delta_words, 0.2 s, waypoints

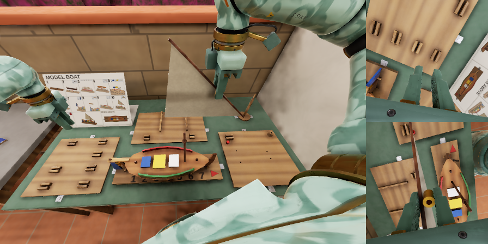R 103 213 306, 3 100 2, 4 1 -100, 22. L -451 368 310, 0 100 0, -25 0 97, 16. Base. Head -24 49. Camera 569, 0 75 66, 100 0 0

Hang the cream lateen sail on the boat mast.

R left 40 near 40 tipnear 2 ccw 1 close 22 L right 0 cw 1 B500500501 E503500
